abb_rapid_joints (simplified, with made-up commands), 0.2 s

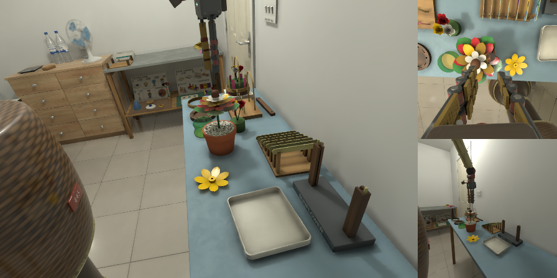R joints -26 23 26 86 0 45 26, 578 266 321, -1 -1 -100, 0 -100 1, 36. Torso joints 418. Camera 440 -386 489, 12 84 -54, 97 -22 -12
MoveAbsJ [-25.9,23.2,26.5,85.8,-0.3,44.8,26.3], v10, fine, tool0;
g_MoveTo 35.6;
Set_torso [418.1];

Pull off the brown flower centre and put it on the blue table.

MoveAbsJ [-27.6,27.3,27.1,83.1,0.2,42.3,27.6], v300, fine, tool0;
